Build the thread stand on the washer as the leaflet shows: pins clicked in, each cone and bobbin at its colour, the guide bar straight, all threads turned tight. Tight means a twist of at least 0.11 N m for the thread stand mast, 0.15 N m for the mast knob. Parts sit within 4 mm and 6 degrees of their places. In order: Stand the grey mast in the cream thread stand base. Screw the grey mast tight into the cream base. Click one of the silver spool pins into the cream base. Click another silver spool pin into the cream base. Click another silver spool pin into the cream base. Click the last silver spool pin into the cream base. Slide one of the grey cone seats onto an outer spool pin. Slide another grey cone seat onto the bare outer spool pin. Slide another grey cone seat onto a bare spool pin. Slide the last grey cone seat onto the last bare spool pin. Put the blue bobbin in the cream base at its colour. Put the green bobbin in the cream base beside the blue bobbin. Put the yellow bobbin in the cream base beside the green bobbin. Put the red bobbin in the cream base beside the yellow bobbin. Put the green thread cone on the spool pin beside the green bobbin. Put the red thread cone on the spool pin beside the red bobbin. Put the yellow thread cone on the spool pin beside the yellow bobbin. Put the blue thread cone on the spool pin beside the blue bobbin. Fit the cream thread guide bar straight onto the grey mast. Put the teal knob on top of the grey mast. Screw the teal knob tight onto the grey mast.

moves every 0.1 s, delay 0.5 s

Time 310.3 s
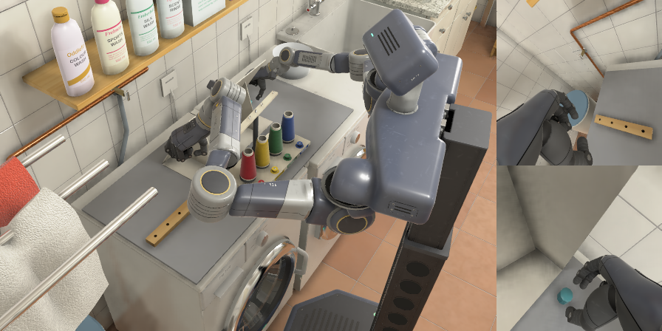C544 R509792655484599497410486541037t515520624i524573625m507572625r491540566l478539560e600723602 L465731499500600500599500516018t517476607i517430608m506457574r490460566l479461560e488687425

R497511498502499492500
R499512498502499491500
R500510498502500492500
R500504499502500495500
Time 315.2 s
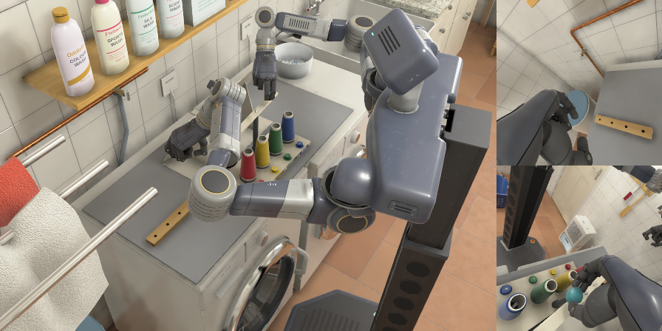C544 R521742587500600500504500400021t515529624i524565625m506565625r490543556l478542550e594697604 L465731499500600500599500516018t517476607i517430608m506457574r490460566l479461560e487687425

R498500497500498501500
R499500497
hold
hold
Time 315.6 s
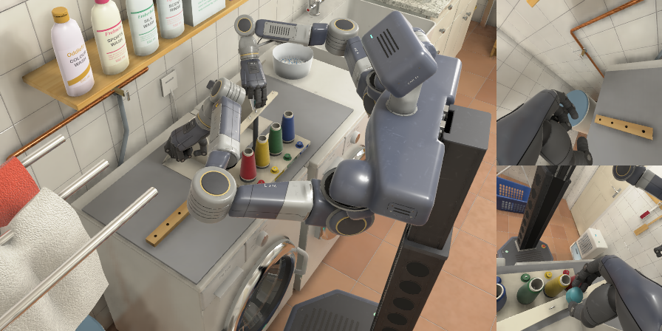C544 R513744580500600500524500403021t515529624i524565625m506565625r490543556l478542550e579697601 L465731499500600500599500516018t517476607i517430608m506457574r490460566l479461560e488687425

hold
hold
R501499500
R501499502500500499500
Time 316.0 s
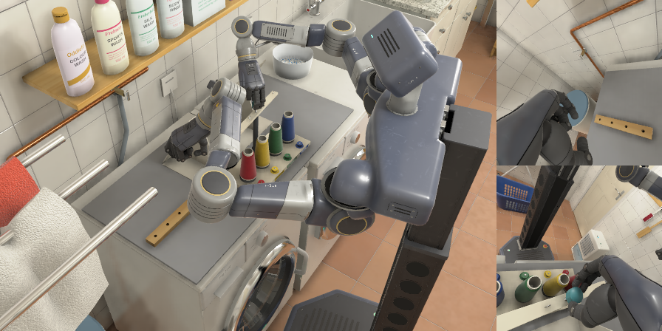C544 R512744579499600500526500404021t515529624i524565625m506565625r490543556l478542550e577697600 L465731499500600500599500516018t517476607i517430608m506457574r490460566l479461560e488687425

R501499502
R501500500
R501502499
R501504499
R502505499
R501505499
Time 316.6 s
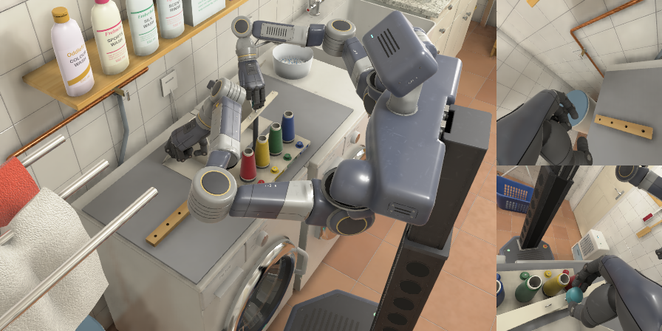C544 R512744580500600500526500403021t515529624i524565625m506565625r490543556l478542550e576697600 L465731499500600500599500516018t517476607i517430608m506457574r490460566l479461560e488687425

R501505499
R501505498
R501504498
R501505499
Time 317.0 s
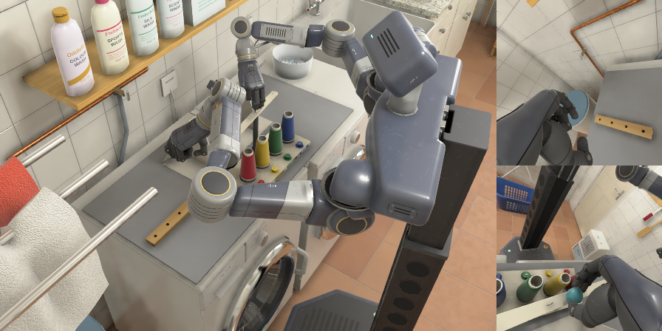C544 R512745580500600500526500403021t515529624i524565625m506565625r490543556l478542550e576698600 L465731499500600500599500516018t517476607i517430608m506457574r490460566l479461560e488687425

R501499499
hold
hold
hold
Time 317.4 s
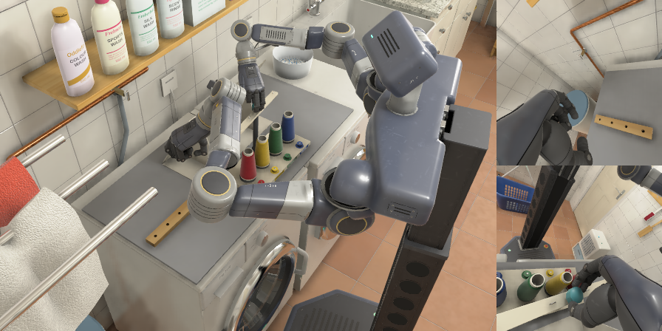C544 R512748580500600500526500404021t515529624i524565625m506565625r490543556l478542550e576700600 L465731499500600500599500516018t517476607i517430608m506457574r490460566l479461560e488687425

hold
hold
hold
R500497499
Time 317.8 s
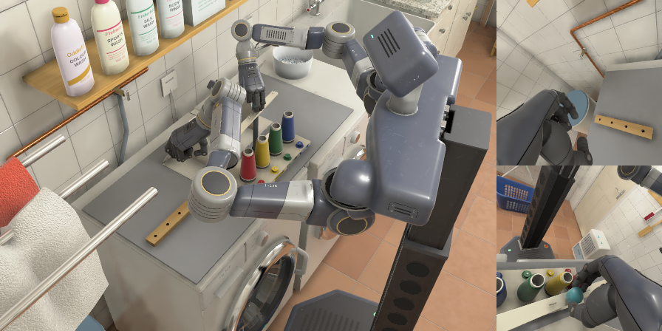C544 R512748580500600500526500403021t514529624i524565625m506565625r490543556l478542550e576700600 L465731499500600500599500516018t517476607i517430608m506457574r490460566l479461560e488688425

R500496499
hold
R501499498
R501502498
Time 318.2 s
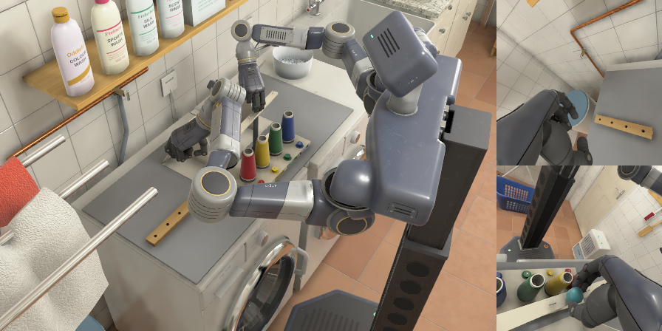C544 R512748580500600500526500404021t514529624i524565625m506565625r490543556l478542550e576700600 L465731499500600500599500516018t517476607i517430608m506457574r490460566l479461560e488687425

R501504499
R501505499
R501504499
hold
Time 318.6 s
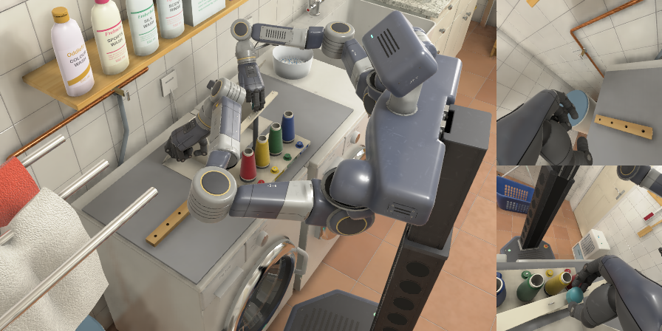C544 R512747580500600500526500403021t514529624i524565625m506565625r490543556l478542550e576700600 L465731499500600500599500516018t517476607i517430608m506457574r490460566l479461560e488687425

hold
hold
Re498511500
Re497518499
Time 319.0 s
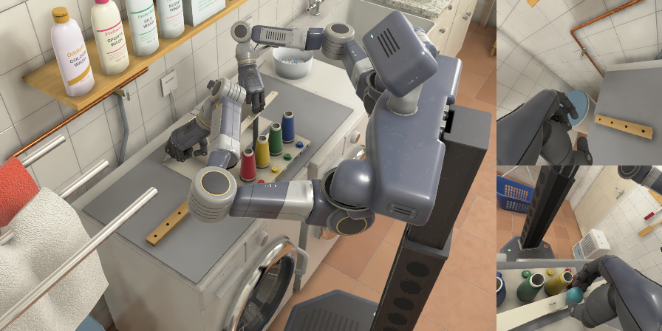C544 R512749580500600500526500404021t514529624i524565625m506565625r490543556l478542550e576701600 L465731499500600500599500516018t517476607i517430608m506457574r490460566l479461560e488687425

Re497520498
Re495522497
R501500499500515500500e508524501
R502501499501538500500
R502500499501552501500
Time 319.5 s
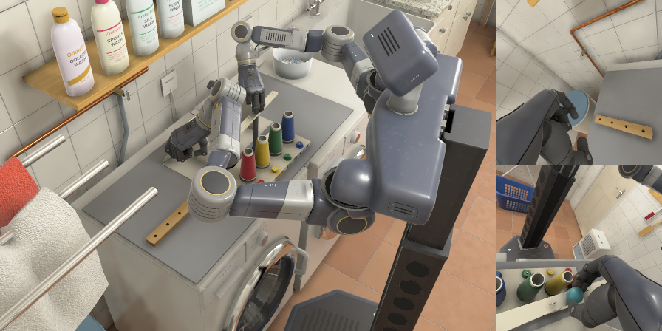C544 R512749580500600500526500403021t514529624i524565625m506565625r490543556l478542550e576703600 L465731499500600500599500516018t517476607i517430608m506457574r490460566l479461560e488687425

R502500499500557501500
R502500499499557501500t503510498i499494499m501494498e551509503
R501500499499557501500
R501500498500554500500
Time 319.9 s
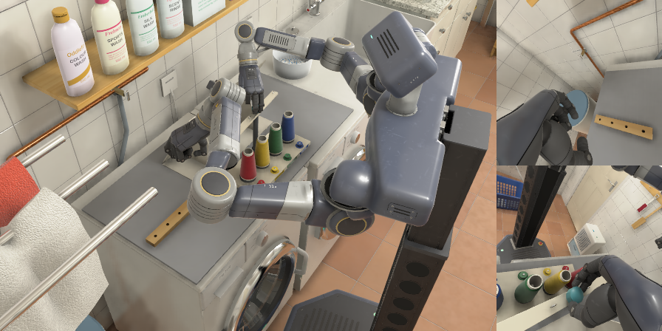C544 R512749580500600500509500400021t514529624i524565625m506565625r490543556l478542550e577712600 L465731499500600500599500516018t517476607i517430608m506457574r490460566l479461560e488688425

R501500498500549500500e527488500
R501500498500546501500
R501500498500544501500e505491501
R501500498500544501500
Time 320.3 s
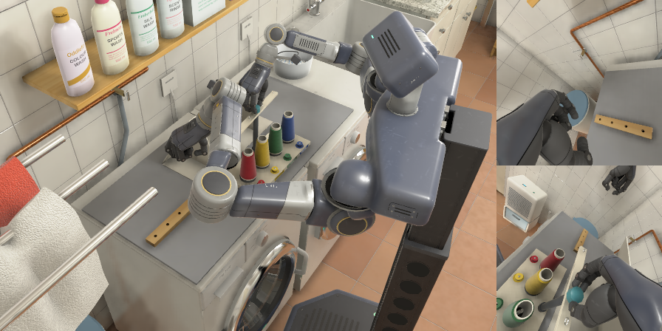C544 R512749580500600501431501428021t514530624i524566625m506566625r490543556l478542550e599719603 L465731499500600500599500516018t517476607i517430608m506457574r490460566l479461560e488688425

R500500498500545500500
R500500498500546500500
R500500498500548500500e456484502
R500500498500551500500
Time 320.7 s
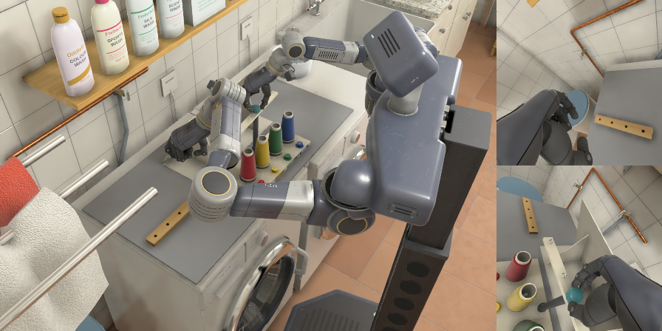C544 R512749580500600501400500494021t515529624i524565625m507566625r490543556l478542550e611714603 L465731499500600500599500516018t517476607i517430608m506457574r490460566l479461560e488688425

R500501498500555499500e439478492 Le500500499
R500501498500557499500e440456485
R500500499501551499500e451451481
R500499499501530499500e472469486
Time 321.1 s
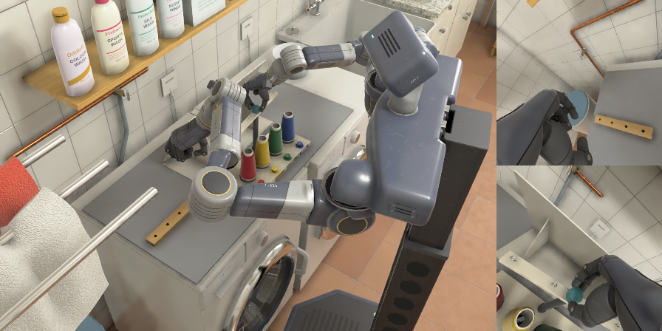C544 R512749580500600500419500559021t515529624i524565625m507565625r490543556l478542550e603710604 L465731499500600500599500516018t517476607i517430608m506457574r490460566l479461560e488688426

R501499499500511499500
R501500499499502500500
hold
Rt504511497
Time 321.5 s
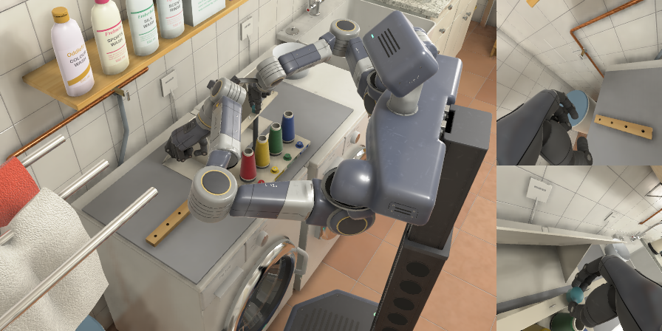C544 R512749580499600500488500599021t515529624i524565625m507565625r490543556l478542550e580698601 L465731499500600500599500516018t517476607i517430608m506457574r490460566l479461560e488687425

Rt502508498i499496499m500496498
R500500499500499500500t500502500i500499500m500499500e500495499
R500500499500497500500t499499500i500501500m500501500e500493498
Rt500498500i500502500m500502500e501494499
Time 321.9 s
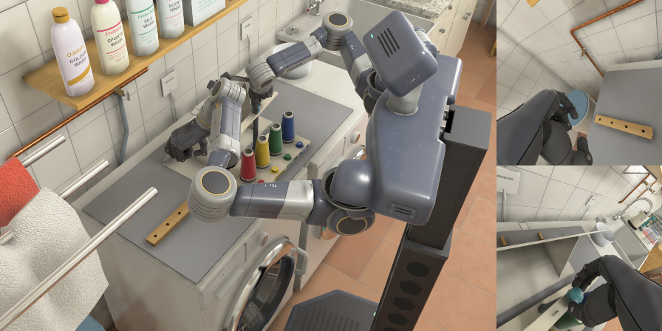C544 R512749580499600500506500600021t514529624i524565625m507566625r490543556l478542550e573690597 L465731499500600500599500516018t517476607i517430608m506457574r490460566l479461560e488687425

R501499499500494500500t500497500i500503500m500503500
R501498500500474499500t500496500i500503500m500503500e522509510
R501496500499454499500t500497500e542517516
R503497500499446500500i500502500r500499502l500499501e557516516
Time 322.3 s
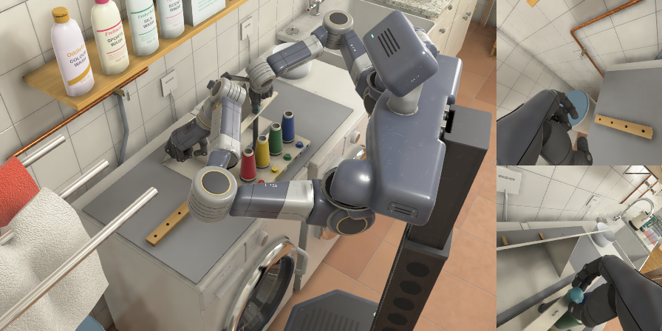C544 R512749579499600500505500600023t514528624i524566626m507566625r490543556l478542550e573689597 L465731499500600500599500516018t517476607i517430608m506457574r490460566l479461560e488687425

R504498500500444501500t501499500r500498504l500499503
R503499500500447501500r500499503l501498506e555511504
R501499499500450501500r500499506l500499504e547489497
R500499499499455501500e535480494
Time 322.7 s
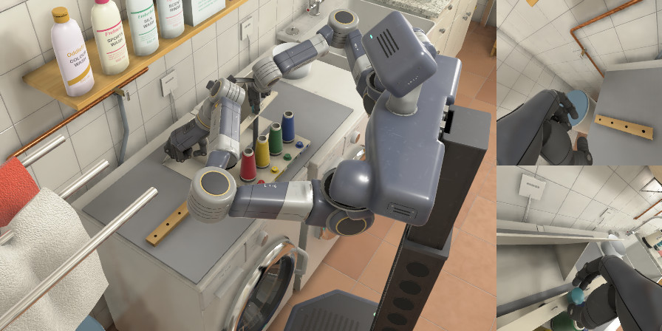C544 R511749579501600499476501597030t514525624i524569626m507570625r490543556l478542550e578689599 L464731499500600500599500516018t517476607i517430608m506457574r490460566l479461560e488687425

R500498500499460501500m499500500l500500502e521493496
R500498500499462501500r500500502
R501499501499462501500r500500502
R501500501499461501500l501500502
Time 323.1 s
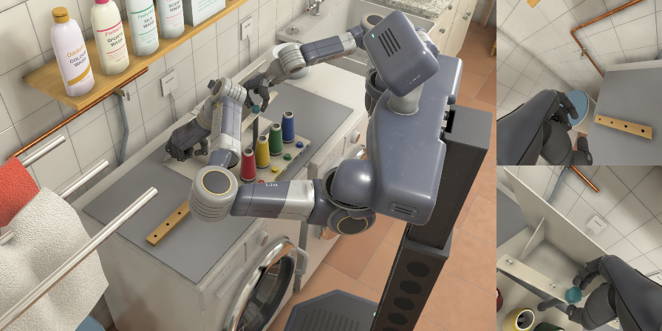C544 R512748580502600500413501549032t515523624i524571626m507570625r490541559l478540555e602695604 L465731499500600500599500516018t517476607i517430608m506457574r490460566l479461560e488687425

R501500500500459500500r500500502e481530504
R500499499500454500500e469522503
R500499499500449501500l500499501
R500500499500446501500e451509499
